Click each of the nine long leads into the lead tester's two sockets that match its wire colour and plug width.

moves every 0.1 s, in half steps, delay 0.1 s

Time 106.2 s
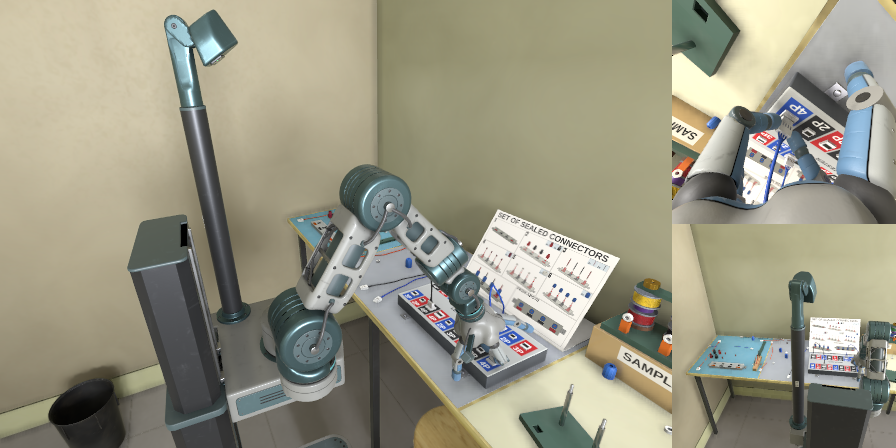C524 R586665418545588514475497597018t500482657i604500652m500519657r396500652e513553392

hold
R501502498500490500500t500509496i502500499m500486493r498500499
R501504496500482500500t500516491m500475485e499508487
R501508496500486500500t500521487i499500501m500468478r501500501
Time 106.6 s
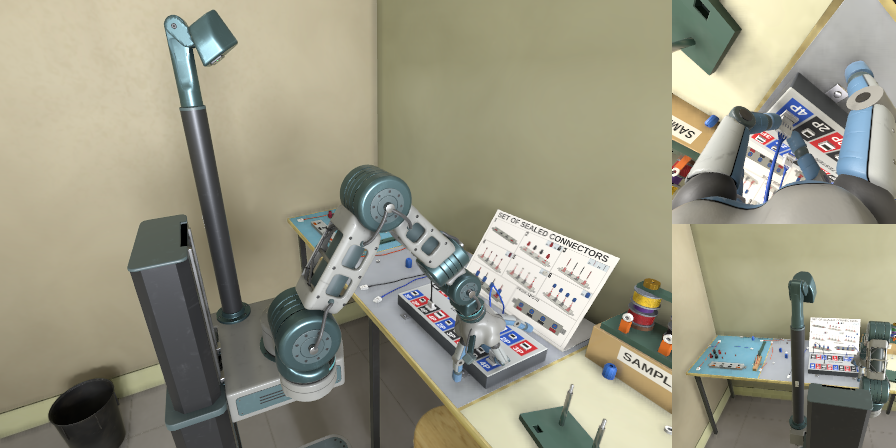C524 R586665417544588517469498595016t500483656i605500651m500518657r395500652e513553391

R500512500i496500502r504500503
R502518501t500519489i495500503m500468478r506500503
R503524499i495500503r505500503
R501522498i496500502r504500502
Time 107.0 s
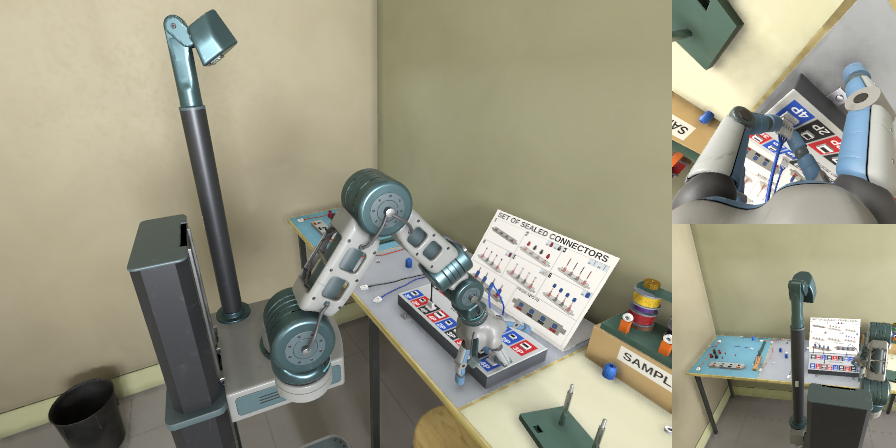C524 R586667418544588518466498594014t500485655i601500654m500518656r400500654e514555390

hold
hold
Rt500520488i499500501m500469479r501500500
hold
hold
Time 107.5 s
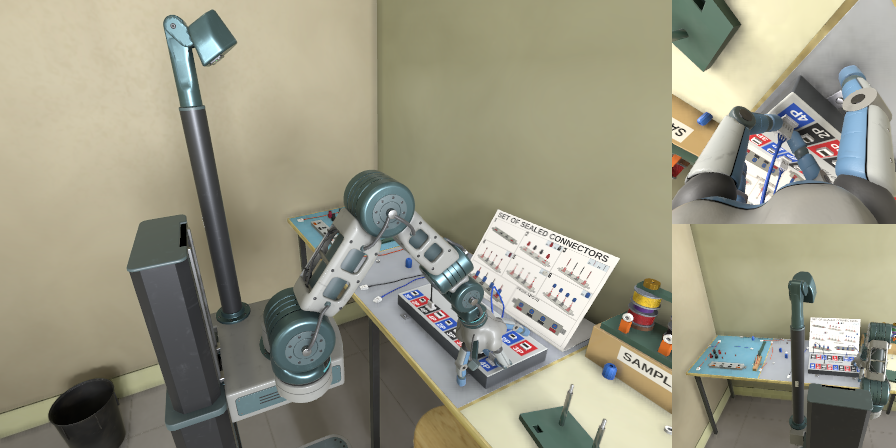C524 R587668418544588518466497594014t500484655i598500655m500518656r402500656e515555391

R499506497
R499502497t500515492m500475486
Rt500505498m500491496
Rt500499500m500501500
Rt500498500m500502500
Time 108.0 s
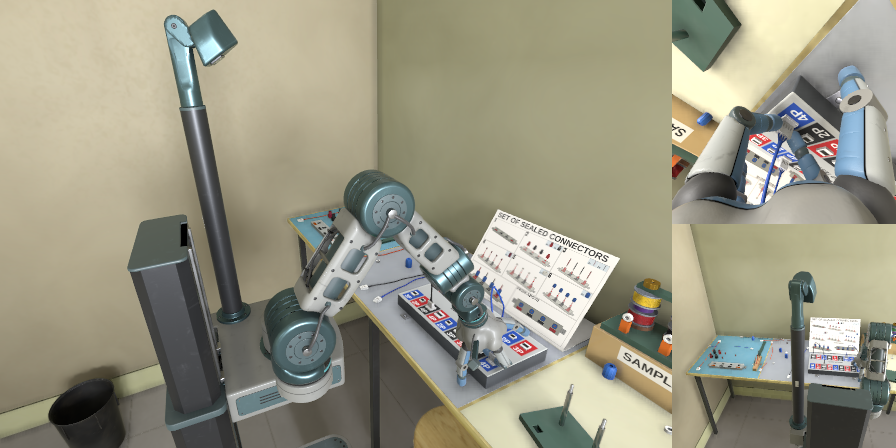C524 R587667417544588518466497594016t500484656i598500656m500519657r402500655e514555390

hold
R500502500500500500500m500500499
hold
R502498501
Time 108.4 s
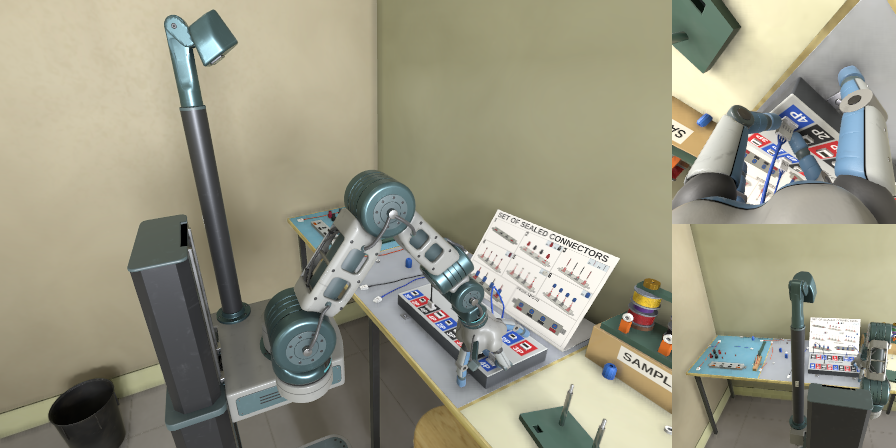C524 R586668417544588518466497594020t500482656i598500656m500521657r402500655e515555391

R499496502
R497490501498500506500m500499499
R494486498496500511500
R493478497492500516500
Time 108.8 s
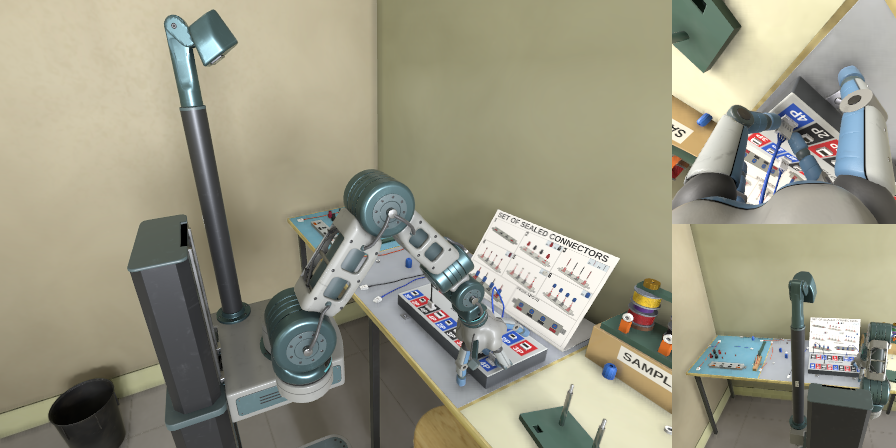C524 R586667417541589517466497594020t500482656i598500656m500521656r402500655e514554390

R487470495489502524500
R478458490486502531500t500499500i502500499m500500501r498500499
R466448483485500535500t500497501i514500492m500501501r487500493
R443440474486500531500t500496501i518500489m500502501r485500491
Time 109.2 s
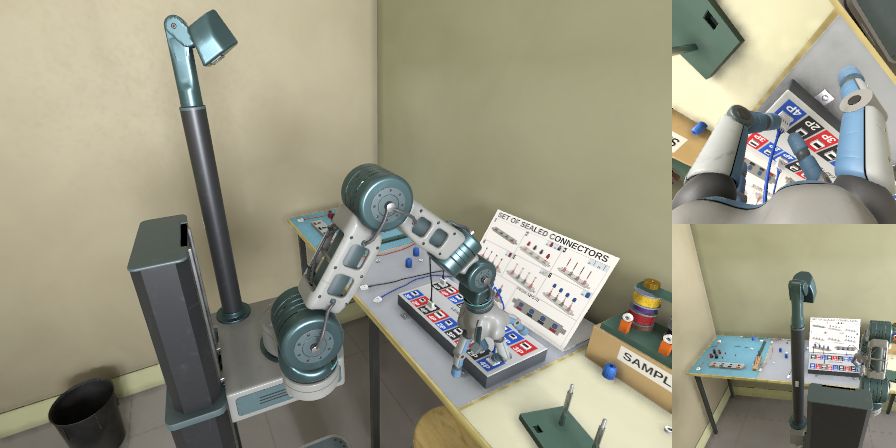C524 R582660415524597509467499595021t500481656i599500655m500521656r401500655e513551391

R425436467491500524500i519500487m500502501r482500489
R411440460t500498501i513500490r485500489
R407446456t500498501i509500492
R416440462500500500500i506500495r494500495
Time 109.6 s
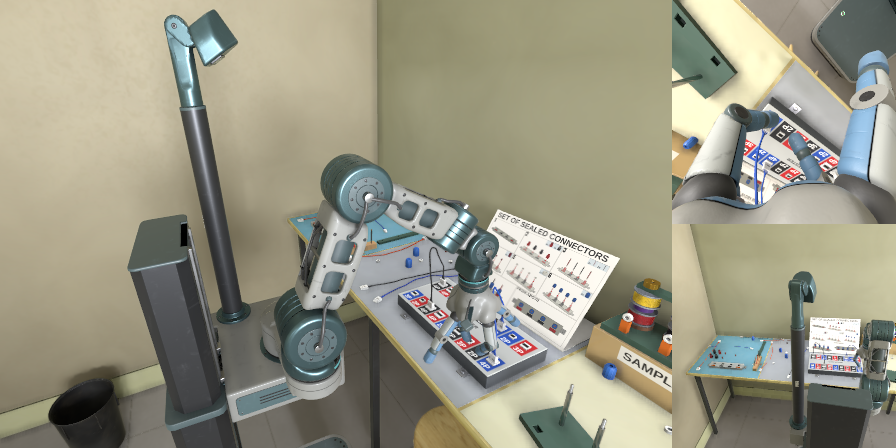C524 R566647408511599504467500595026t500477657i619500642m500523657r381500643e496545385

R434432471501500498500
R456432481501500498500m500501500r498500498
R473438487
R487462495r499500499
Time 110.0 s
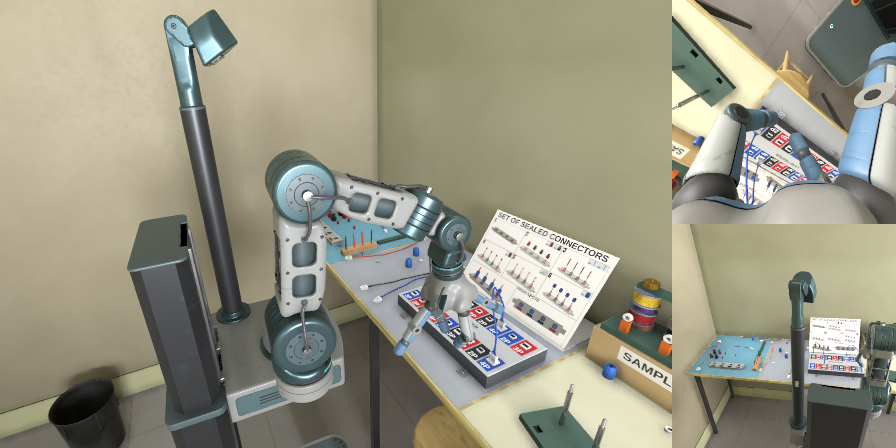C524 R553633402514599505468500595028t500476657i624500638m500523657r377500639e479542379

hold
R500500500
hold
hold
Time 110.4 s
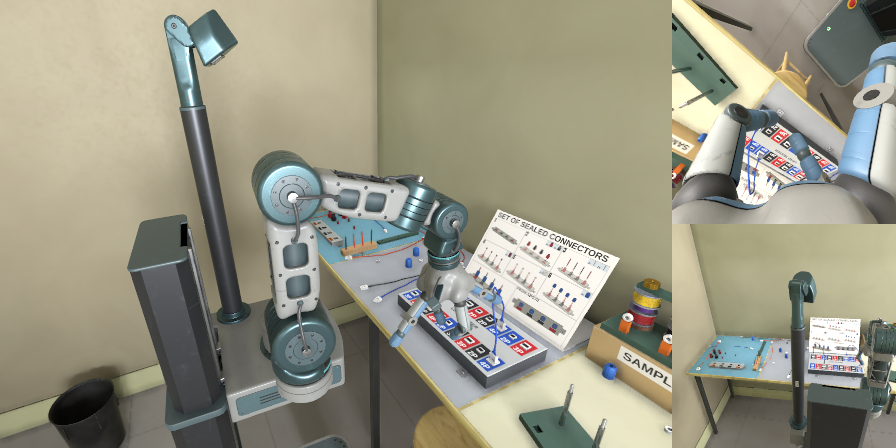C524 R552630402513599505468500595028t500476657i624500638m500524657r376500639e479542379

B500500502
B500500507
B499500516
B498500525
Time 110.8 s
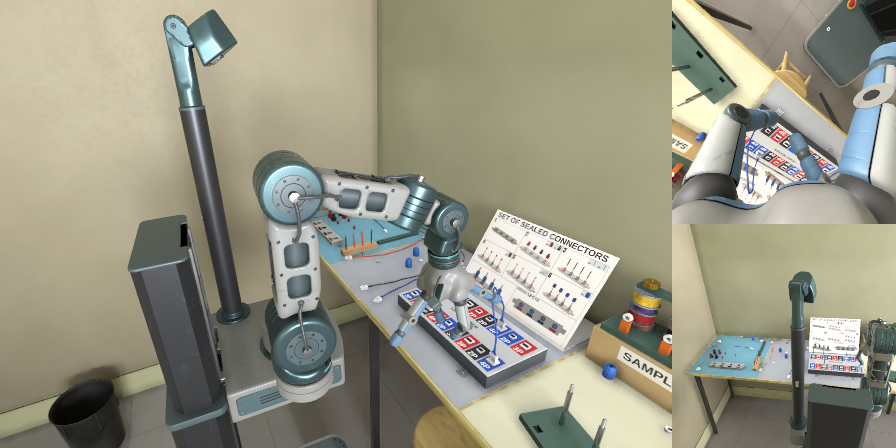C524 R552630404513599505465500594028t500476657i624500638m500524657r376500639e479542379

B498500533
B498500539
R501500503 B497500546
B497500553
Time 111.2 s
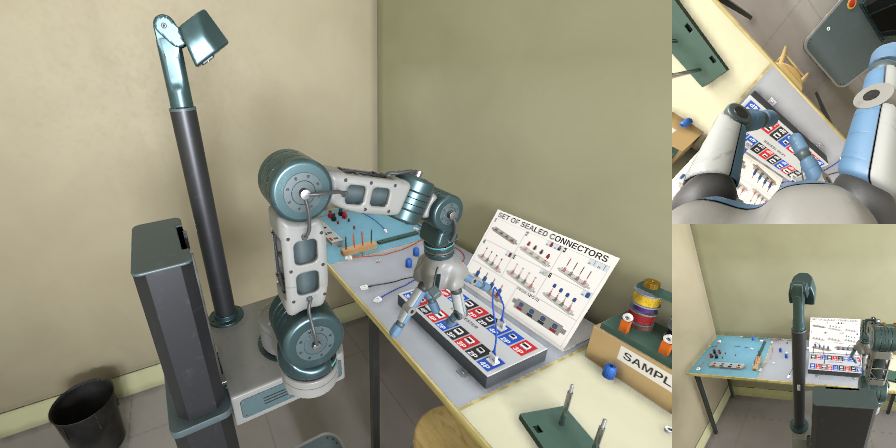C524 R552630416512599506455500589028t500476657i624500638m500524657r376500639e482542382

B497500559
B496500564
B495500568
B495500572
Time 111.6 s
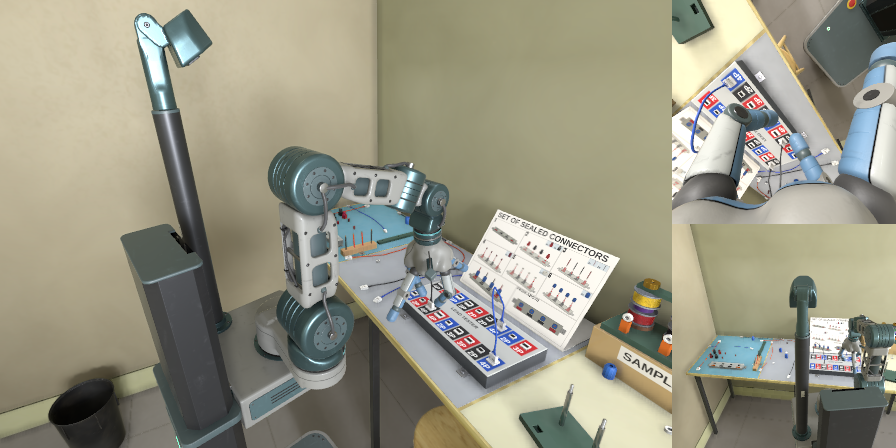C524 R548630434511599509438500579028t500476657i624500638m500524657r376500639e486542388

B496500576
B496500579
B495500581
B495500582
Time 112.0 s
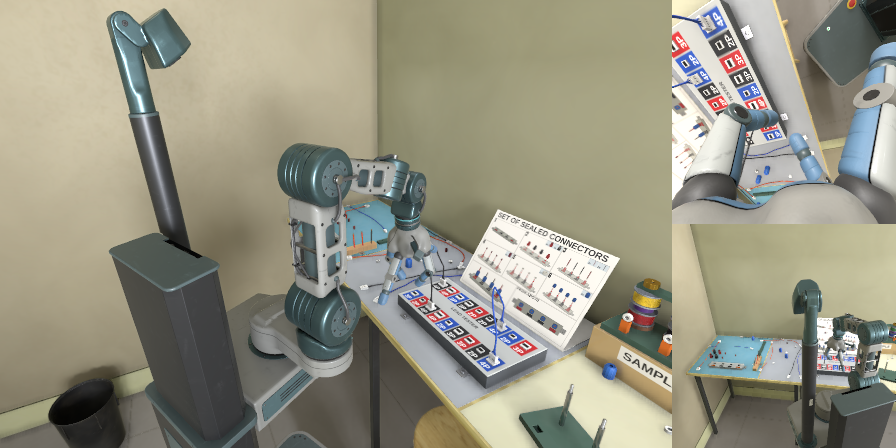C524 R538630455508599511421500562028t500476657i624500638m500524657r376500639e489542396

B495500583
R499500502 B495500582
B495500580
B495500578
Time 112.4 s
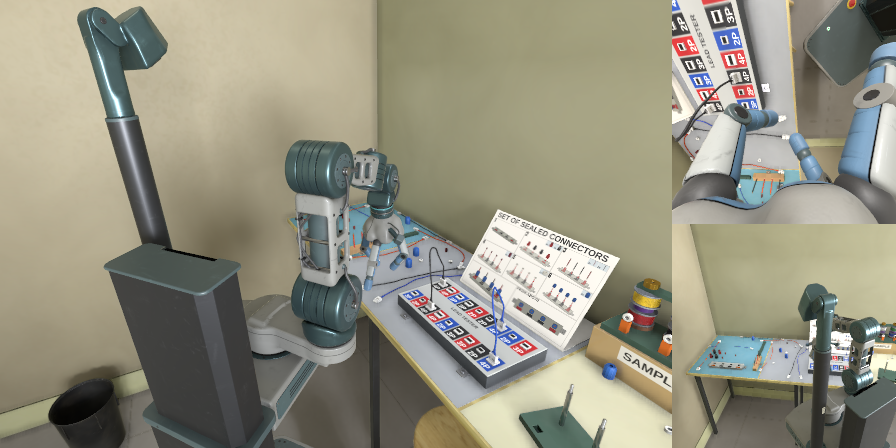C524 R523630474505599513409500540028t500476657i624500638m500524657r376500639e490542404

B495500575
B496500571
B496500566
R502500501 B496500560
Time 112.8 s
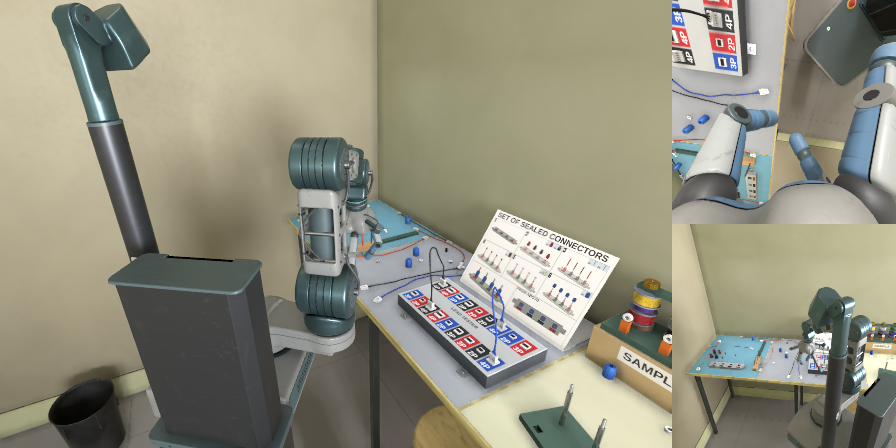C524 R506630487503599513402500519028t500476657i624500638m500524657r376500639e490542412

B496500555
B497500548
B498500541
B498500534
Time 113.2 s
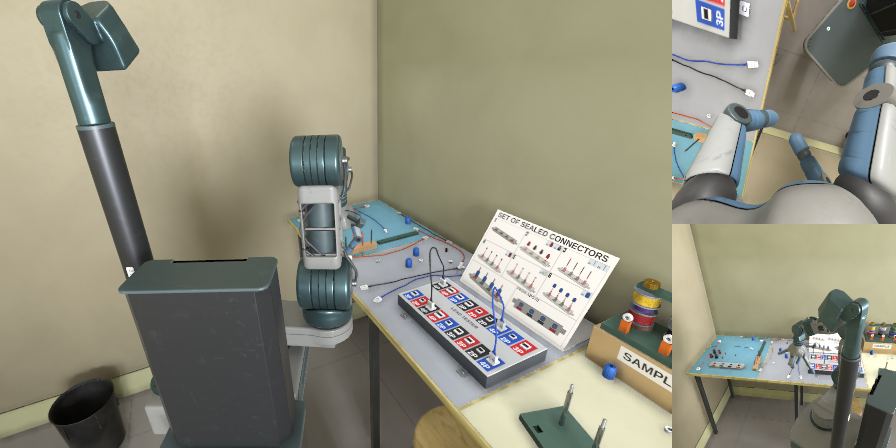C524 R493630494501599514400500504028t500476657i624500638m500524657r376500639e488542417

R501500498 B498500526
R501500498 B498500518
R503500499 B499500510
B501500504
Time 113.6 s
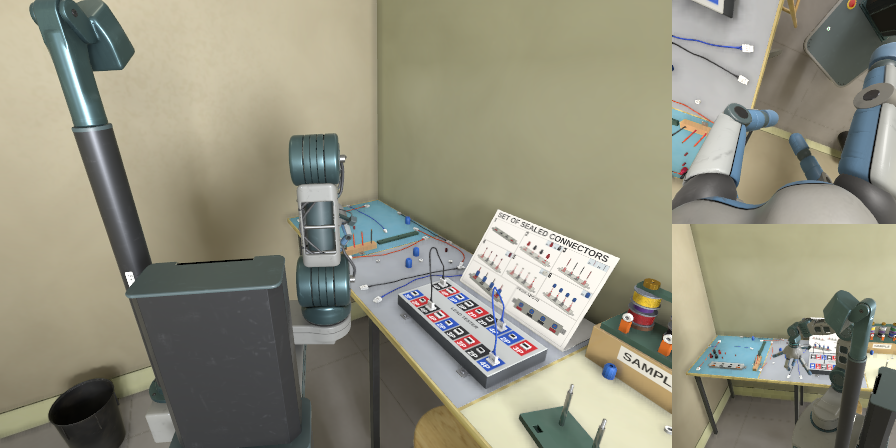C524 R488630496500599514400500498028t500476657i624500638m500524657r376500639e487542419

B507500503
B515500506
B524500510
B532500513
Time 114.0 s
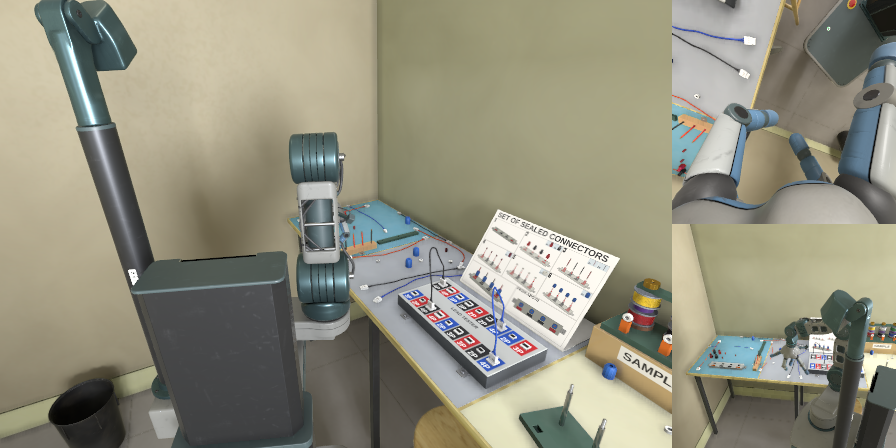C524 R486630503499599514400500496028t500476657i624500638m500524657r376500639e487542426

B539500516
B546501520
B553501524
B558501526
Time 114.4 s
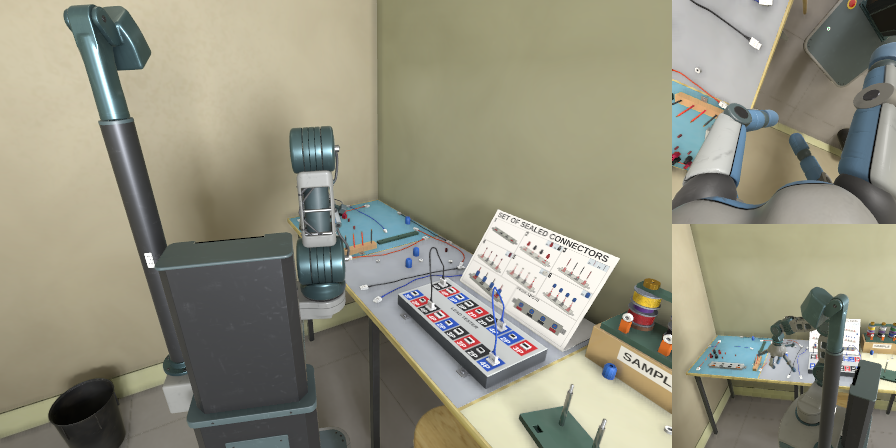C524 R478630525498599514401500490028t500476657i624500638m500524657r376500639e484542448

B562501527
R497500501 B565502530
B568502531
B569502530
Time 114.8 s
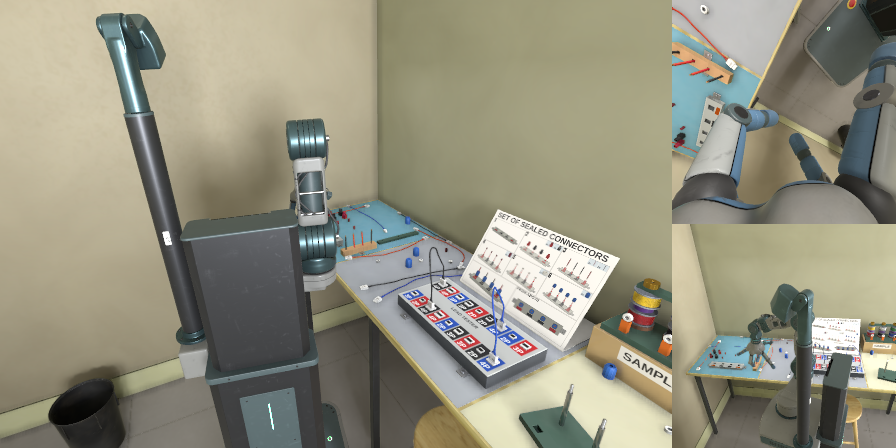C524 R464630556497599513402500481028t500476657i624500638m500524657r376500639e477542480

R500500500 B569502530
B567502530
B565502529
B561502527
